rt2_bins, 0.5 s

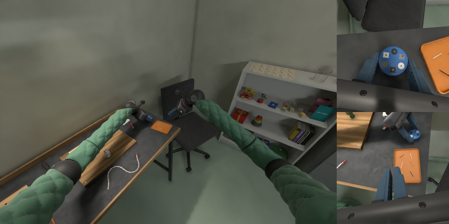R 833 -140 182, 29 65 -70, 91 -41 0, 5. L 1001 5 18, 28 -58 -76, -90 -43 0, 49. Camera 152 -16 746, 77 -12 -62, -16 -99 0

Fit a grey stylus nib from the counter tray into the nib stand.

0 128 128 128 128 128 128 238 127 128 129 128 128 128 97
